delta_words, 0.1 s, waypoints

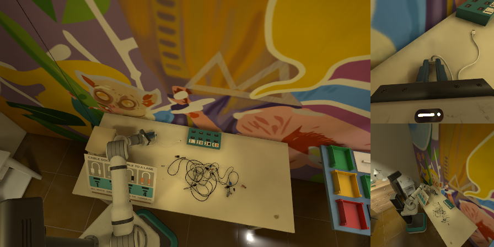R -142 1427 696, 70 50 52, 60 0 -80, 14. Base. Camera 2194, 5 87 49, 100 -6 0

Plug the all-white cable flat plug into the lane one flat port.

R left 7 down 2 near 5 tipnear 5 tipleft 6 close 14 B500500500
